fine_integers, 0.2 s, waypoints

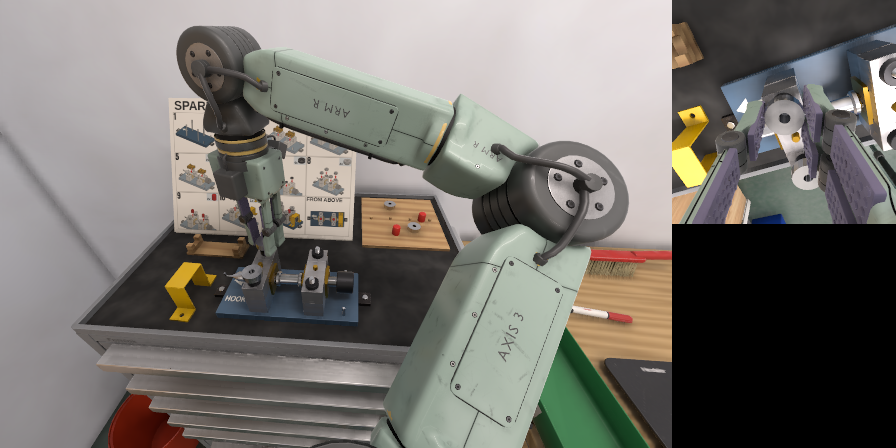R 561 149 1071, 0 0 -100, -33 -94 0, 28. Base. Camera 242 6 1348, 79 5 -61, 7 -100 0
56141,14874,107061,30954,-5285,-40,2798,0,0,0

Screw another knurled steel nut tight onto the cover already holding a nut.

56248,14781,106861,28924,-12241,-44,1828,-9,11,0
